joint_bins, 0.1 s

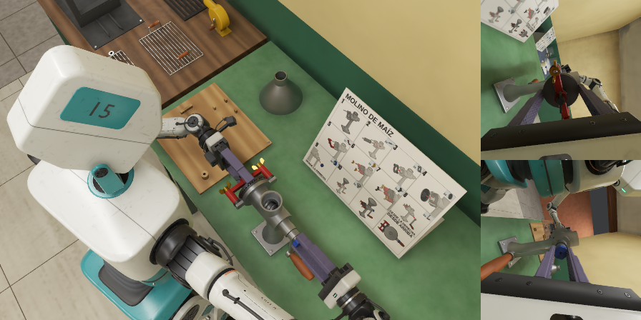R joints 13 104 -70 95 17 91 144, 268 -362 999, 24 97 0, 32 -8 94, 30. L joints 35 21 -58 103 -62 45 14, 320 -164 999, -25 -97 0, -6 1 100, 90. Torso joints 362. Base. Camera -42 -536 2096, 33 36 -88, 62 -78 -9

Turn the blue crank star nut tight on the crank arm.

128 128 128 128 128 128 128 91 128 128 128 128 128 128 128 158 128 128 128 128
